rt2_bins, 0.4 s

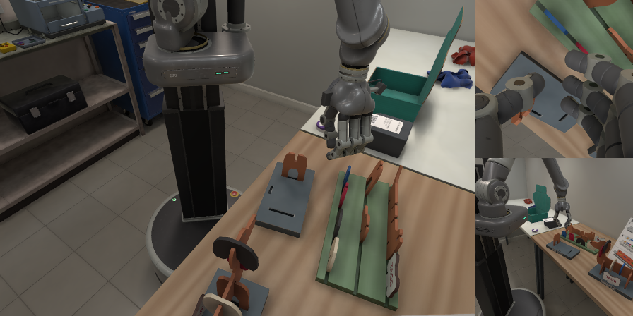R 340 366 1014, 11 1 -99, 98 19 11, 20, tips 0 -23 176, 30 20 178, 0 20 178, -30 20 178. Base. Camera 866 41 1465, -74 10 -66, 13 99 1

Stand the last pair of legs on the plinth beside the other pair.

0 137 159 128 128 128 184 222 128 128 128 128 128 128 128 128 128 128 128 128 128 128 128
